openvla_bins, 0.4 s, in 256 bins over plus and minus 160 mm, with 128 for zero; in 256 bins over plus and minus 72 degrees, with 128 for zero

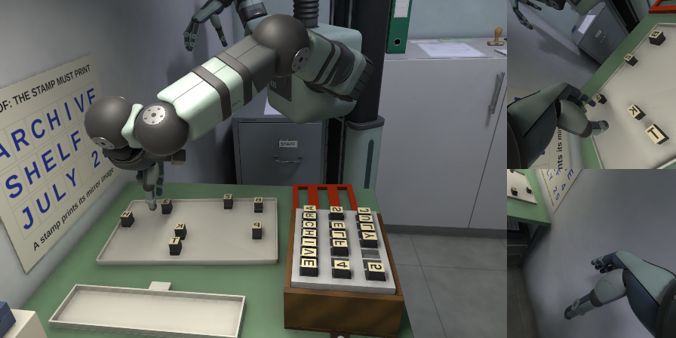R -127 -342 1029, 4 88 47, -93 21 -30, 81, tips 13 -10 103, 18 89 104, 3 90 105, -11 90 102. L -175 50 665, 1 89 46, 0 46 -89, 21, tips 13 -16 105, 13 -62 106, 5 -37 62, -9 -34 56. Base. Camera 425, -5 -88 -47

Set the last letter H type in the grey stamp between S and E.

128 128 128 128 128 128 255 128 128 128 128 128 128 128 128 128 128 128 128 82 140 150 129 138 134 66 128 128 128 128 128 128 128 128 128 128 128 128 128 128 128
